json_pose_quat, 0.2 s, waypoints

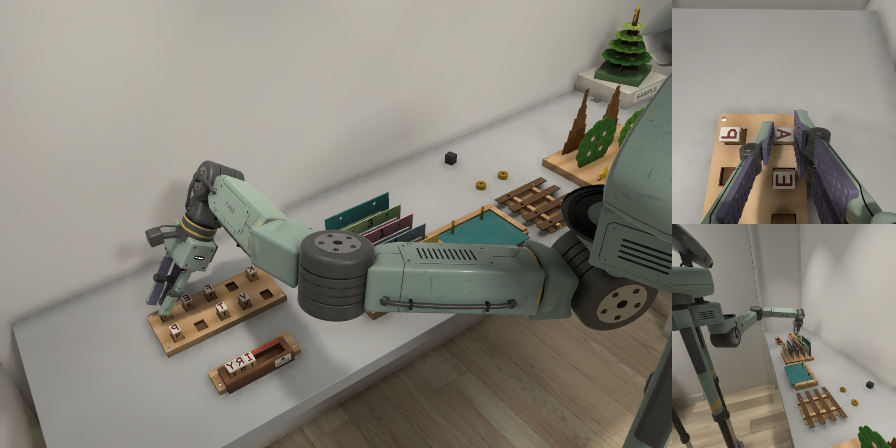R 880 272 51, 20 57 -80, 94 -34 0, 21. Base. Camera 115 677 814, 51 -61 -61, -79 -60 -6
{"arm": {"position": [0.880, 0.272, 0.051], "rotation": [0.182, -0.775, -0.546, -0.260], "gripper": 0.021}, "base": [0.000, 0.000, 0.000]}

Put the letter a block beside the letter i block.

{"arm": {"position": [0.864, 0.270, 0.091], "rotation": [0.179, -0.777, -0.546, -0.259], "gripper": 0.016}}
